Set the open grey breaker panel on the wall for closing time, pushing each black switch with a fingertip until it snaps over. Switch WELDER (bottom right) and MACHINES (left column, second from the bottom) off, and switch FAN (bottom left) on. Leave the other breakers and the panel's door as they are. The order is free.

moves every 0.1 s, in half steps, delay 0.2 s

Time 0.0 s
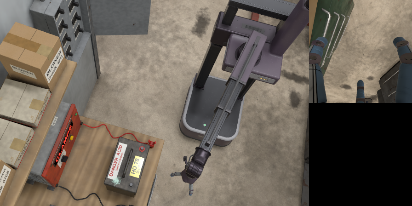C565 R577968349500600500596500473142t500418647i571541647m429541647e588906371

hold
R500494500
R500482500e500482500
R500462500e500466500
R500444500e500452500
R500434500e500444500
R500432500e500444500
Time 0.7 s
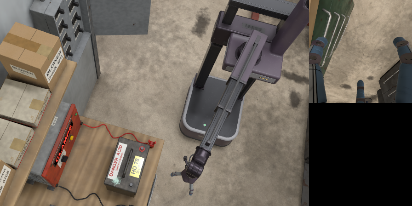C565 R577965349500600500596500473142t500418647i571541647m429541647e588904371

R500434500e500444500
R500442500e500446500
R500458500e500458500
hold
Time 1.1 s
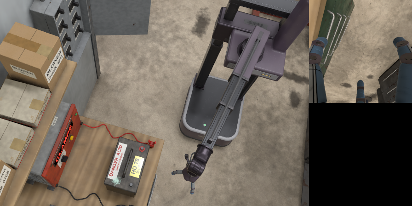C565 R577955349500600500596500473142t500418647i571541647m429541647e588893371

hold
hold
Rt500501501
Rt500520507i493497504m507496504
Rt500554510i473487509m526485509
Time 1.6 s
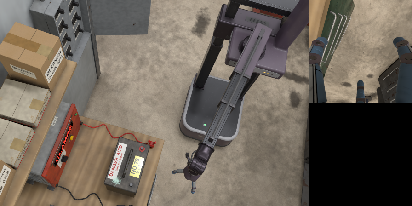C565 R577950349500600500596500473142t500418647i571541647m429541647e588888371

Rt500583500i451476509m547472509
Rt500596476i451476506m547472506
Rt500567473i466483501m532481501
Rt500535480i484492499m515491499
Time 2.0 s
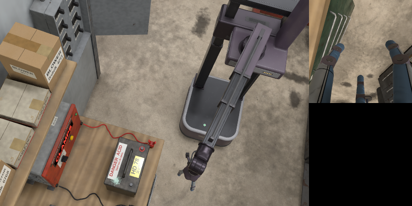C565 R577950349500600500596500473085t500466657i550531655m449529655e588888371

Rt500505497i494497499
Ri495497496m505497496
Rt500487508i494494484m507496484
Rt500476513i497494465m505498464
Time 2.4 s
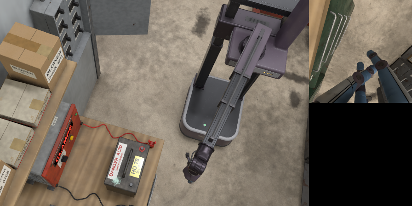C565 R577950349500600500596500473035t500531633i517515656m480511656e588888371

Rt500476511i504498460m499501458
Ri507502468m495503470
Rt500487505i501503483m498504484
Rt500493502i503502496m497503494
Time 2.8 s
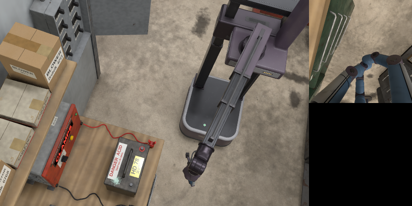C565 R577950349500600500596500473015t500517640i514506629m486505628e588888371

Ri502501497m498502497
R499500504498502501500m499501497
R496500520493506504500
R492500542488512510500
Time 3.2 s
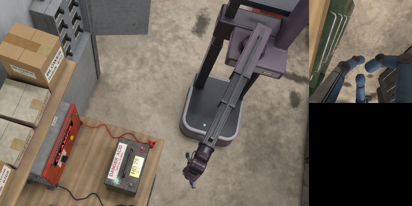C565 R577950349500600500596500473010t500501647i516509611m484509610e588888371

R486496571481520514500
R483494593474526518500
R479488609473530521500
R475486617473532521500
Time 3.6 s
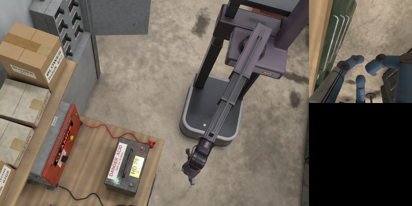C565 R575950354495600494594502467010t500500647i517509609m484509608e590888380

R472484620474534518500
R467482623474536517500
R464482626476538516500
R460480628478540515500
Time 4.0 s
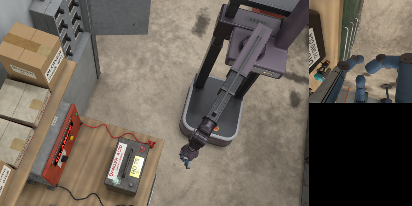C565 R570947374481596480586506449010t500500647i517509609m484509608e595888407

R458480628481540512500
R456482627482540510500
R453484626484540509500
R451486626484540509500
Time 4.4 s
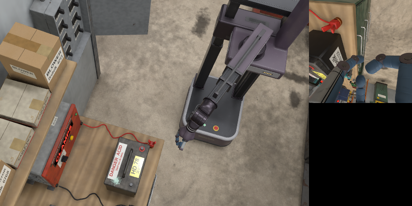C565 R563944395468590472571504430010t500500647i517509609m484509608e598888432

R449486625486540509500
R446488623485540507500
R444488622487542504500
R441488621489542504500
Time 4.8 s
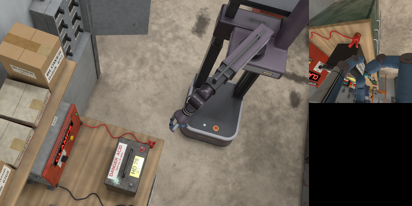C565 R553941418457586472552498415010t500500647i517509609m484509608e597888453

R439490620489544504500
R436490618489544505500
R434492617489544505500
R431492616489542505500
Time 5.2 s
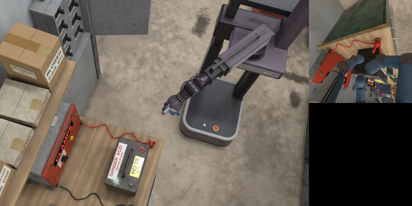C565 R542939439448583477529492405010t500500647i517509609m484509608e594888468

R429490614489542505500
R426490613489542505500
R425488609489542505500
R422488608488542508500
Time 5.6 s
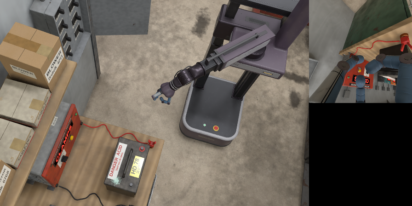C565 R530938459441580486504485401010t500500647i517509609m484509608e587889481

R417486605488540510500
R415488604488538510500
R412486603488538510500
R411484599486536510500
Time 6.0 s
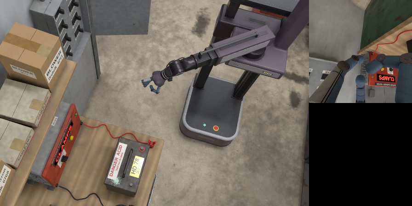C565 R515936479436577495480477405010t500500647i517509609m484509608e578888491

R409482597487536512500
R406480594486534515500
R403478591486532515500
R401478587486530517500
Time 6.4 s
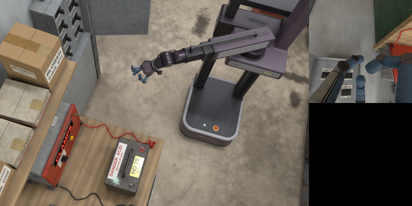C565 R499933496431572504461468414010t500500647i517509609m484509608e565889501

R398476584486528517500
R395476581487528519500
R392474577485526519500
R389474574485524519500
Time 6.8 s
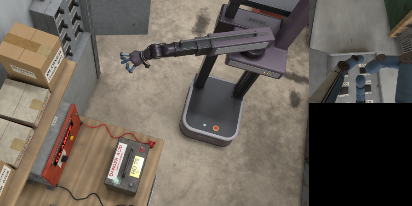C565 R481929512426567511450456425010t500500647i517509609m484509608e551888510

R387474568485522519500
R389474562485520519500
R405478550488516516500
R428484537491512513500
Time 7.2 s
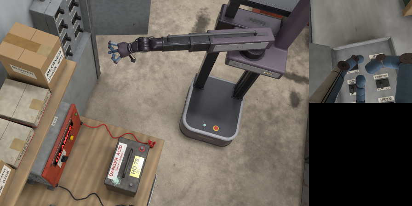C565 R461925525421559516445444438010t500500647i517509609m484509608e535888517

R458490521
hold
hold
hold
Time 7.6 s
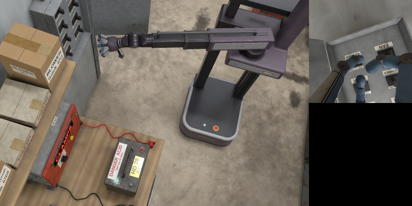C565 R447922532418554519445436447010t500500647i517509609m484509608e522888522

hold
R489500518500502500500
R474500539498506501500
R455500572498510501500
R441500594500512500500
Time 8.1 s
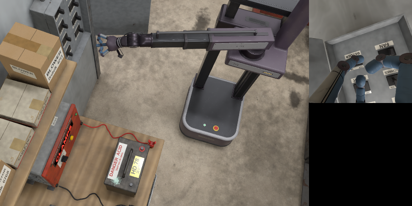C565 R446921533418554520445436447010t500500647i517509609m484509608e522888522

R434500606501512502500
R434498604501512502500
R435496589501510502500
R437492568501506504500
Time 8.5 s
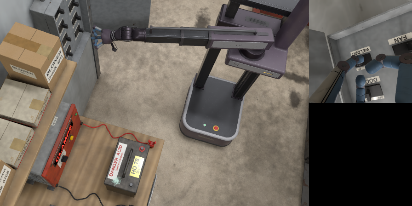C565 R437921547419554525442435451010t500500647i517509609m484509608e511888532

R444488534502502506500
R454490508500498506500
R470492484
R481496472501496502500
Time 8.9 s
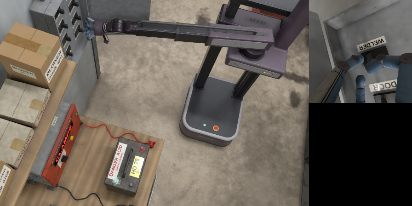C565 R425920560419552528441434453010t500500647i517509609m484509608e500888541

R488498468
R488500462501496502500t500502498
R484502455500496500500
R485502450498494501500t500505497
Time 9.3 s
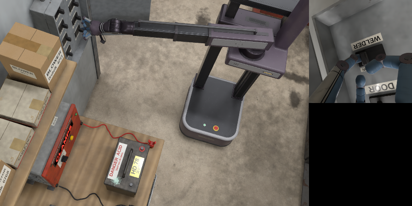C565 R422919558418551527443434452011t500497649i517509609m484509608e497888540

R486500454
R490500461498496501500t500506497
hold
Rt500508496
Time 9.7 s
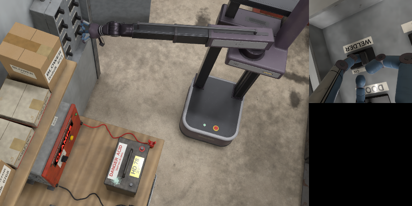C565 R420919552418550525444433451012t500496648i517509609m484509608e496888536

R492504475
Rt500510495
hold
R493504477t500511494
R499502490t500512494
R508502504498500501500t500513493
